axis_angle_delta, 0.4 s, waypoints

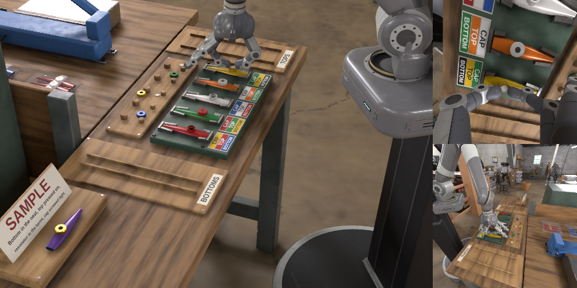R 362 -356 28, 1 -1 -100, 94 -35 2, 10, tips 0 -18 158, 30 123 159, 0 15 160, -30 116 164. Base. Camera 790 1213 976, -19 -78 -60, -97 23 1

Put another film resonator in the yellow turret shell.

position: 0.0 0.0 0.0; rotation: -0.77 -0.47 0.43 0.1; gripper: 1.5; thumb: 0.0 -0.3 0.0; index: 0.0 0.0 0.0; middle: 0.0 0.3 0.0; ring: 0.0 0.3 -0.2
base: 0.0 0.0 0.0
